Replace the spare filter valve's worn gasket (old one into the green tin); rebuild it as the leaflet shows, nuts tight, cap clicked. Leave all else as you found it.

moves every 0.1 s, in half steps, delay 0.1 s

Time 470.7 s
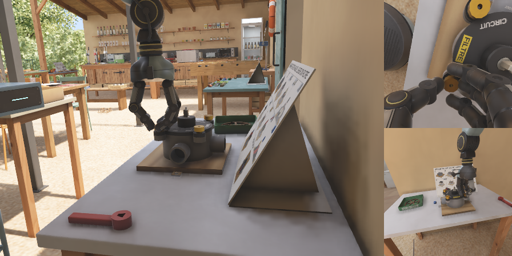C513 R474543452500600500600500500021t500482675i530507674m500527679r470508674e402383450

hold
hold
hold
hold
R504500498500518500500
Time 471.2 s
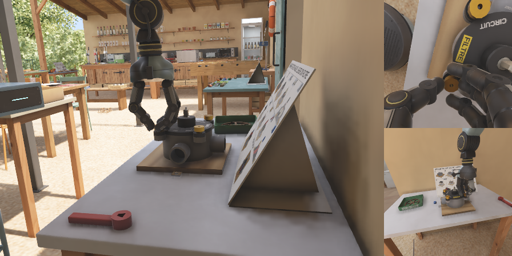C513 R474543452500600500600500500021t500483675i530507674m500527679r470508674e402383450

R505500499500538500500t500518493m500480494
R507500500499550502500
R505500499501550503500
R505500499500550500500
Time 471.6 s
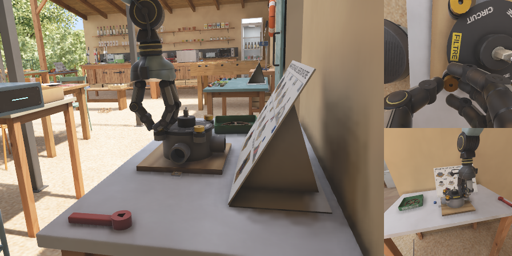C513 R475543452500600500597500475022t500482676i530507674m500526679r470508674e402383453

R505500499500548500500
R504500500500532500500
hold
hold
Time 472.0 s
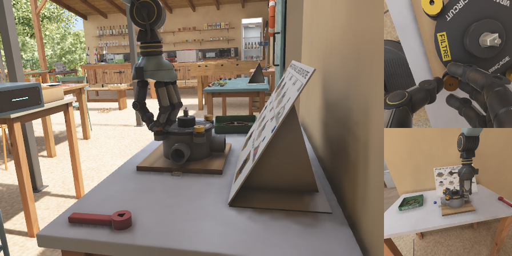C513 R474543452500600500587500450022t500482676i530507674m500526679r470508674e402383456

R505500499500520500500
R506500501500540500500
R506500501500550500500
R506500501500550500500
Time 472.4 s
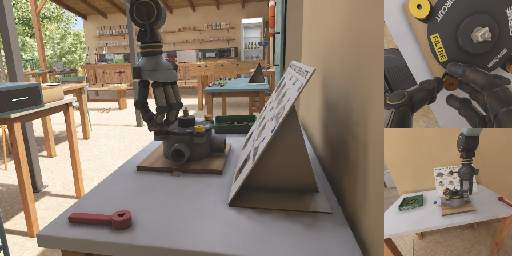C513 R475543453500600500577500436021t500482676i530507674m500526679r470508674e402383458

R505500499500550500500
R505500499500546500500
R504500498498530499500
hold
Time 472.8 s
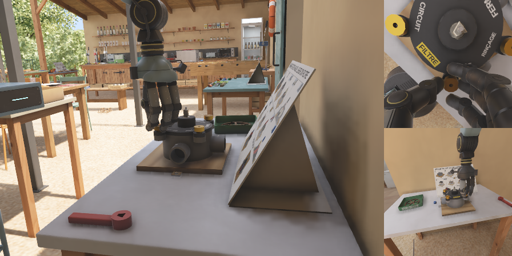C513 R475543453500600500552500415021t500482676i530507674m500526679r470508674e402384462

hold
hold
R500500500
hold
R501500498
